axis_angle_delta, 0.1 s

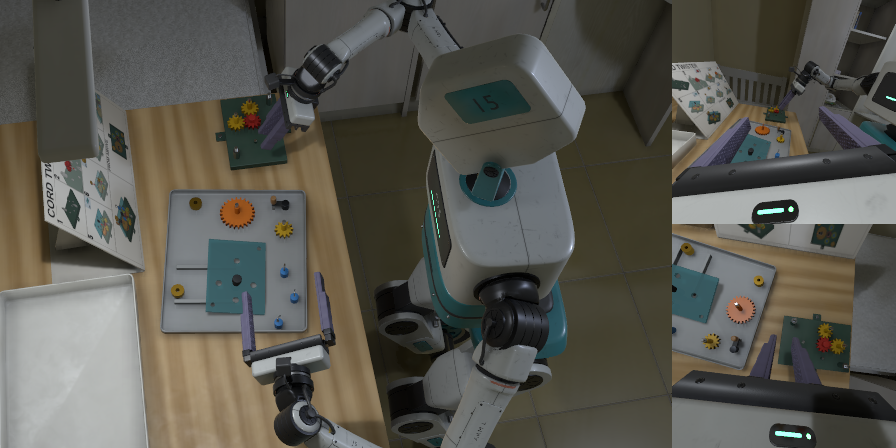R 442 -332 111, 44 3 -90, 8 -100 1, 28. L 437 107 259, 2 -99 -10, -94 -6 33, 128. Base. Camera 491 847 1814, -9 -49 -87, -99 10 5

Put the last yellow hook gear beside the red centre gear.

right position: -0.7 3.8 -0.1; rotation: 0.08 0.01 1.00 8.5
left position: 0.0 0.0 0.0; rotation: 0.08 0.00 1.00 0.1
base: 0.0 0.0 0.0
